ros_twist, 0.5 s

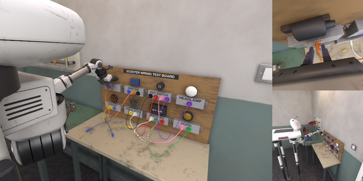R 880 282 269, 55 -2 -83, -2 -100 2, 26. Base. Camera 84 -361 563, 84 44 -30, 47 -88 3

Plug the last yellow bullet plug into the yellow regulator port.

twist: {linear: {x: -0.152, y: -0.020, z: 0.058}, angular: {x: 0.01, y: 0.01, z: -0.19}}
gripper: {position: 0.026}
cmd_vel: {linear: {x: 0.000, y: 0.000}, angular: {z: 0.000}}
